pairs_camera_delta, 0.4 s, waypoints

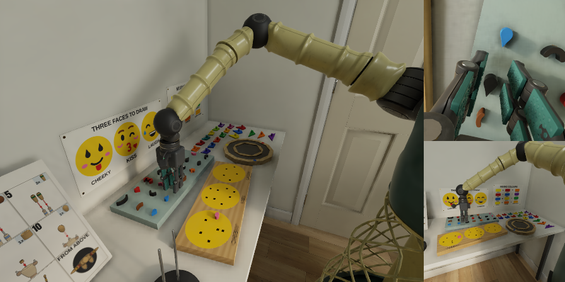R -137 152 722, -1 90 43, -92 -18 35, 27. Base. Camera 510, 0 -90 -43

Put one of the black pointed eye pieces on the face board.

position x=+1 y=+14 z=+6 rotation rx=+0.0 ry=+0.0 rz=+0.0 | base forward=+0 left=+0 turn_left=+0.0
